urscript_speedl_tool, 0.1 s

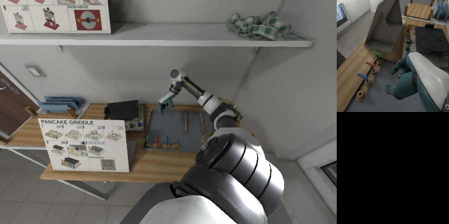R -11 527 486, 12 84 -53, -99 13 -1, 16, tips 15 25 124, 15 68 125, 7 44 74, -10 40 66, -22 39 59. Base. Head -49 46. Camera 1556, 0 72 69, 100 0 0

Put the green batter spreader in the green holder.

speedl(in_tool([0.023, 0.056, 0.023, -0.21, 0.02, 0.33]), a=5)
rq_move(214)
set_thumb([0.000, 0.000, 0.000])
set_index([0.000, 0.000, 0.000])
set_middle([0.000, 0.000, 0.000])
set_ring([0.000, 0.000, 0.000])
set_little([0.000, 0.000, 0.000])
set_base([0.000, 0.000, 0.00])
set_head([0.00, 0.00])
